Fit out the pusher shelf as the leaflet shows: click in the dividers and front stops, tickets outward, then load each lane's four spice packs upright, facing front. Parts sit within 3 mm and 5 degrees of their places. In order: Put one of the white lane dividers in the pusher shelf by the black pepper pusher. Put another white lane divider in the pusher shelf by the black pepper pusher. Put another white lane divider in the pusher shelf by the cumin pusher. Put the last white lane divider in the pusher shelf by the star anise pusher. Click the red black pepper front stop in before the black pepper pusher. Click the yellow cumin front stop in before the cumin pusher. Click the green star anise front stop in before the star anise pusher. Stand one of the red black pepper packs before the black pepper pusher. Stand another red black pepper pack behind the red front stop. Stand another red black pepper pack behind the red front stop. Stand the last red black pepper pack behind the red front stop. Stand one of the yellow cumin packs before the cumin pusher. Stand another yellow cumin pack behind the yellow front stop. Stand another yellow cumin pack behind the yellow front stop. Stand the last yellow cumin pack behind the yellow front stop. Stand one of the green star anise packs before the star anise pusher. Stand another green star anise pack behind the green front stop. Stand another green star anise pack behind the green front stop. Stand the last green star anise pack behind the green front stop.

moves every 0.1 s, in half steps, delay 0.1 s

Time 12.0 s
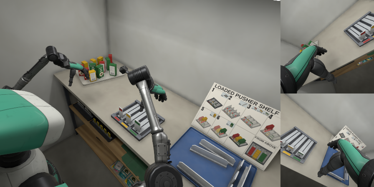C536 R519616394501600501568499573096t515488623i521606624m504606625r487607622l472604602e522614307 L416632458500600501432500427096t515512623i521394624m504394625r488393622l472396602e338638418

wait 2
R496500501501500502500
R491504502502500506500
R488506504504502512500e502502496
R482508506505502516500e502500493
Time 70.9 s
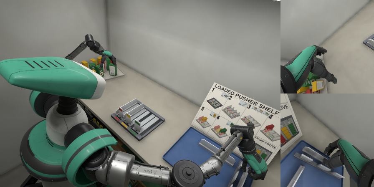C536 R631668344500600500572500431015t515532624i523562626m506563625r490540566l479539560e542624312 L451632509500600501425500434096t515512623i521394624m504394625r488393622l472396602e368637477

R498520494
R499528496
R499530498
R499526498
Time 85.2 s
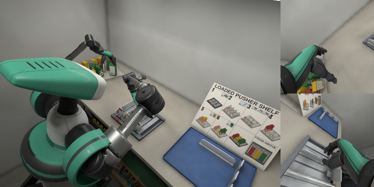C536 R514667435506600495567493426019t515530624i524564625m506564625r490539564l478540559e516599378 L451632509500600501425500434096t515512623i521394624m504394625r487393622l472396602e369638477

R542488493500484500500i500502500m500502500r500501501l501500500e510478477
R570488487501476502500r500501501e527482462
R592496483501468502500e537486450
R603500481501464502500
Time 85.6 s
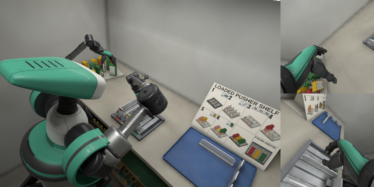C536 R523665433506600496574493434023t515528624i524566625m506566625r490540566l479540559e519596373 L450632509500600500425500434096t515512623i521394624m504394625r487393622l472396602e368637477

R603500478501462502500
R601500472501462502500
R597498470503462500500e536494428
R596500468503462500500e531494424
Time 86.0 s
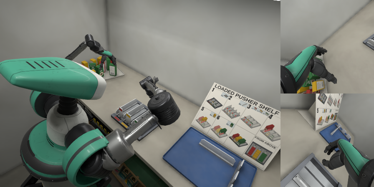C536 R546665429505600498590495457023t515528624i524566625m506566625r490540566l479540559e528595360 L451632509500600500425500434096t515512623i521394624m504394625r487393622l472396602e368637477

R593500468503462500500
R590500463500460500500
R587500460500460500500e531524417
R583500458501462502500e532542416
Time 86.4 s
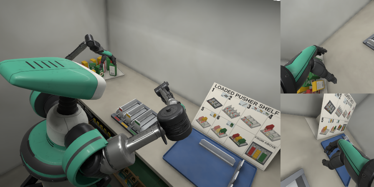C536 R566665422504600499599496484023t515528624i524566625m506566625r490540566l479540559e535595343 L451632509500600500425500434096t515512623i521394624m504394625r487393622l472396602e368637477

R581500455501464502500
R578500451503462500500
R574500449503462500500
R571500447500462500500
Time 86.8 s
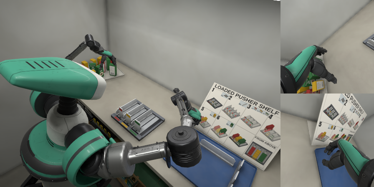C536 R584665412503600500599497513023t515528624i524566625m506566625r490540566l479540559e540603326 L451632509500600500425500434096t515512623i521394624m504394625r487393622l472396602e368637477

R567500445500462500500e497520440
R561500442501462502500
R559498439501462502500
R557498435500462500500
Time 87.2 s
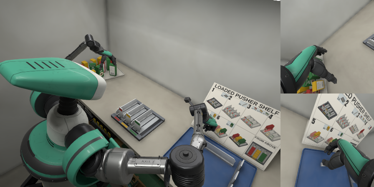C536 R598666400501600501591499541023t515528624i524566625m506566625r490540566l479540559e540608312 L451632509500600500425500434096t515512623i521394624m504394625r487393622l472396602e369638477

R551500434500464500500
R543500440500466500500
R533502448500470500500e496512481
R524504459499478498500
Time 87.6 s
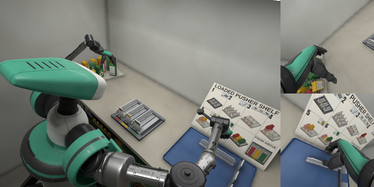C536 R609666387500600501577499564023t515528624i524566625m506566625r490540566l479540559e539614304 L451632509500600501425500434096t515512623i521394624m504394625r487393622l472396602e369638477

R516506471499484498500
R510508483498490501500
R506504491
R502502496500498500500
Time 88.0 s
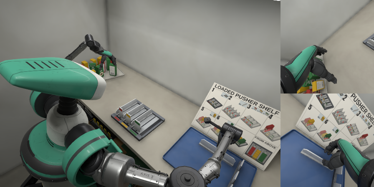C536 R613667380500600500568500573023t515528624i524566625m506566625r490540566l479540559e539616302 L451632509500600501425500434096t515512623i521394624m504394625r487393622l472396602e368638477

R500502497
hold
hold
hold
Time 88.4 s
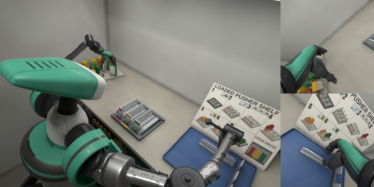C536 R614668379500600500567500574023t515528624i524566625m506566625r490540566l479540559e539616302 L451632509500600501425500434096t515512623i521394624m504394625r488393622l472396602e368638477

R498510497
R494522495
R494530495
R498534497
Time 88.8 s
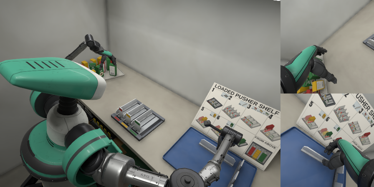C536 R613671379500600500567500574023t515528624i524566625m506566625r490540566l479540559e538617301 L451632509500600501425500434096t515512623i521394624m504394625r487393622l472396602e368638477

R500530500
R500522500
R500512500
R500508500
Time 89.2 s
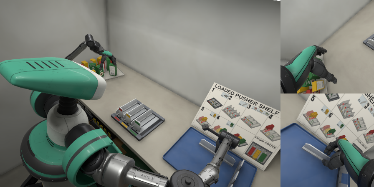C536 R613677378500600500567500574023t515528624i524566625m506566625r490540566l479540559e539619301 L451632509500600501425500434096t515512623i521394624m504394625r487393622l472396602e368638477

hold
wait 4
Rt500505500i500495500m500495500
hold
Ri500495500m500495500
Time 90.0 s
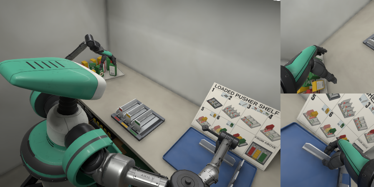C536 R613678378500600500567500574022t515528624i524565625m506565625r490540566l479540559e539619301 L451632509500600501425500434096t515512623i521394624m504394625r487393622l472396602e368638477

Rt500504500i500495500m500495500
Rt500504500i500495500m500495500
Ri500495500m500495500
Rt500504500i500494500m500495500
